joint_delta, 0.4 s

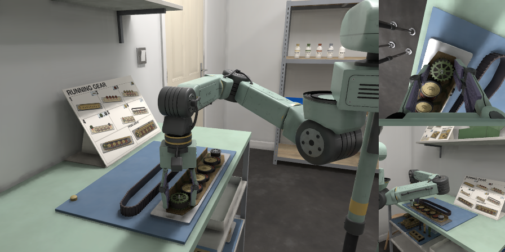R joints 42 102 -79 129 -73 91 -22, 554 148 41, 0 0 -100, 94 35 0, 54. Torso joints 619. Base. Camera 302 706 417, 35 -89 -29, -93 -37 -1

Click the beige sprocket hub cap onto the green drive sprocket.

R501512526490525514496500 B500500500
